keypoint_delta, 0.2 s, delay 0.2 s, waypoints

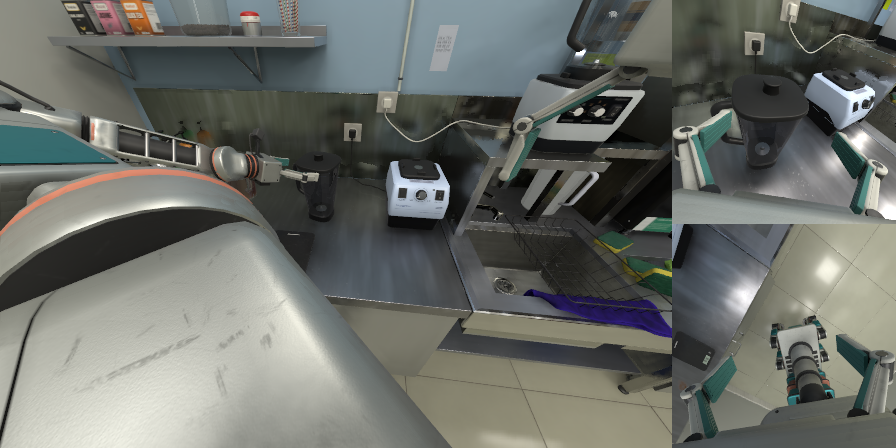R 262 138 189, 0 100 0, 62 0 -79, 144. L -114 351 694, 65 38 66, 72 0 -70, 144. Camera 1421, 0 65 76, 100 0 0

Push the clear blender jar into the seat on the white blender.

R500500500497500504503500497 L532574488477491579421489502
